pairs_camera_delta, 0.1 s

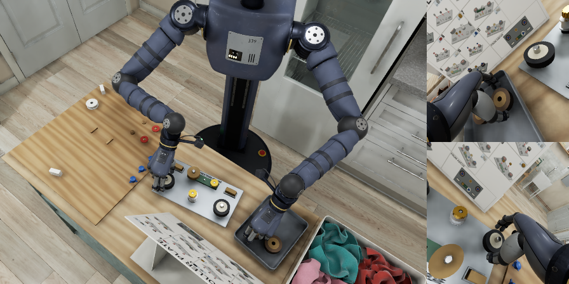R -166 133 1143, -5 58 81, -42 73 -54, 62, tips 15 8 124, 24 85 125, 6 85 125, -10 41 64, -21 39 59. L 144 296 1083, -5 57 82, 68 -58 45, 62, tips 15 -8 124, 24 -85 125, 6 -85 125, -10 -40 65, -22 -40 57. Base. Camera 1075, 5 -57 -82

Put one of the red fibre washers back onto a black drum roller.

R: position x=-1 y=-25 z=-18 rotation rx=+0.7 ry=-1.5 rz=-2.0 grip=+1 thumb thumb_x=+0 thumb_y=+0 thumb_z=+0 index index_x=+0 index_y=+0 index_z=+0 middle middle_x=+0 middle_y=+1 middle_z=+0 ring ring_x=+0 ring_y=+1 ring_z=+1 little little_x=+0 little_y=+0 little_z=+1 | L: position x=+7 y=-16 z=-22 rotation rx=+0.0 ry=-0.2 rz=-0.2 grip=+1 thumb thumb_x=+0 thumb_y=+0 thumb_z=+0 middle middle_x=+0 middle_y=+0 middle_z=+0 ring ring_x=+0 ring_y=+0 ring_z=+1 little little_x=+1 little_y=+1 little_z=+2 | base forward=+0 left=+0 turn_left=+0.0
